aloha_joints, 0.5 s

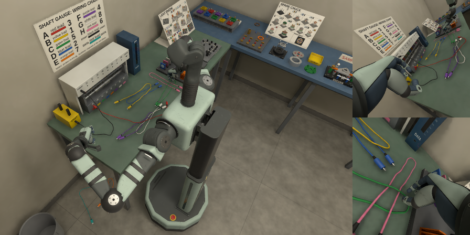R joints 113 34 -39 95 -48 15 -29, 428 -486 880, 1 10 -99, 99 -14 -1, 5, tips 13 26 104, 13 52 105, 5 37 62, -8 34 55. L joints 148 101 49 117 59 -32 -98, 393 301 1100, 4 -41 -91, -67 67 -33, 14, tips 14 -21 90, 14 -58 92, 5 -37 62, -8 -34 56. Torso joints 807. Base. Camera -227 671 2106, 27 -56 -79, -84 -53 8
[2.587, 1.767, 0.861, 2.038, 1.025, -0.559, -1.711, 0.17, 0.014, -0.021, 0.090, 0.014, -0.058, 0.092, 0.005, -0.037, 0.062, -0.008, -0.034, 0.056, 1.964, 0.601, -0.672, 1.653, -0.831, 0.266, -0.501, 0.07, 0.013, 0.026, 0.104, 0.013, 0.052, 0.105, 0.005, 0.037, 0.062, -0.008, 0.034, 0.055, 0.807, 0.000, 0.000, 0.000]

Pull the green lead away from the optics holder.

[2.587, 1.764, 0.858, 2.037, 1.022, -0.559, -1.709, 0.16, 0.014, -0.021, 0.090, 0.014, -0.058, 0.091, 0.005, -0.037, 0.063, -0.008, -0.033, 0.056, 1.927, 0.615, -0.644, 1.627, -0.824, 0.276, -0.499, 0.00, 0.013, 0.031, 0.104, 0.013, 0.048, 0.105, 0.005, 0.037, 0.062, -0.008, 0.034, 0.055, 0.807, 0.000, 0.000, 0.000]
